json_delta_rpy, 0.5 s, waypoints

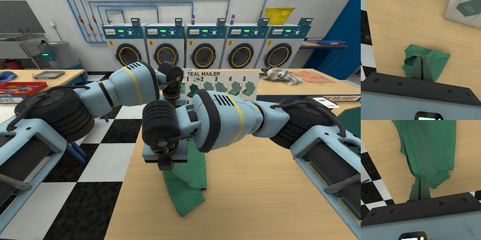R 383 35 142, 10 -2 -99, 0 -100 2, 3. L 605 30 143, 0 -2 -100, 0 -100 2, 2. Base. Head 0 42. Camera 191 0 512, 74 0 -67, 0 -100 0

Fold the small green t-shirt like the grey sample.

{"right": {"position": {"x": -0.2, "y": -24.0, "z": 34.3}, "rotation": {"roll": 1.0, "pitch": 0.0, "yaw": 0.0}}, "left": {"position": {"x": -0.6, "y": -24.2, "z": 34.9}, "rotation": {"roll": 1.2, "pitch": 0.0, "yaw": 0.0}, "grip": 0.00}, "base": {"forward": -0.8, "left": -0.4, "turn_left": 0.0}}
